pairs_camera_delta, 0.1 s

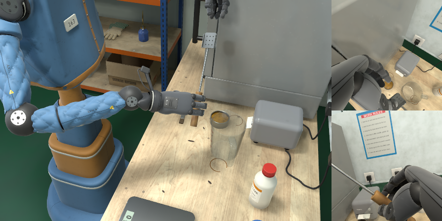R 99 -29 1031, 60 4 80, 79 14 -60, 15, tips 17 29 123, 25 61 125, 6 61 124, -14 60 121. L 152 -301 1005, -3 100 7, -68 4 -73, 36, tips 17 -20 123, 26 -73 125, 6 -73 124, -15 -73 121. Camera 1834, 0 -74 -68

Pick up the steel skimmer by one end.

R: position x=+16 y=-17 z=-5 rotation rx=+4.1 ry=+3.8 rz=-1.2 grip=-15 thumb thumb_x=+2 thumb_y=+27 thumb_z=-11 index index_x=-1 index_y=-16 index_z=-7 middle middle_x=+0 middle_y=-7 middle_z=-3 ring ring_x=+0 ring_y=-4 ring_z=-1 | L: position x=+3 y=-3 z=-1 rotation rx=-0.4 ry=-1.5 rz=-0.6 grip=+1 thumb thumb_x=+0 thumb_y=+0 thumb_z=+0 index index_x=+0 index_y=+0 index_z=+0 middle middle_x=+0 middle_y=+0 middle_z=+0 ring ring_x=+0 ring_y=+0 ring_z=+0
